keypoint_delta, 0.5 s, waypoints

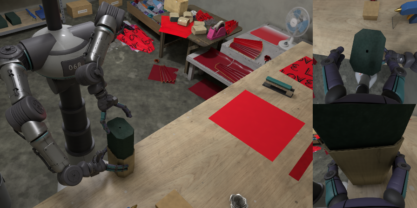R -84 762 557, 75 24 61, 63 0 -78, 83, tips 0 -52 94, 8 52 95, -8 52 95. L -78 609 577, 49 82 -29, -69 16 -70, 73, tips 0 43 96, 8 -41 97, -8 -42 97. Camera 827, 4 67 74, 100 -7 0

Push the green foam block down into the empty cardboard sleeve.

R500500500503500497497500504t500504502i500498501m500498501 L516492500473497485494507478t500501500i500500500m500500499
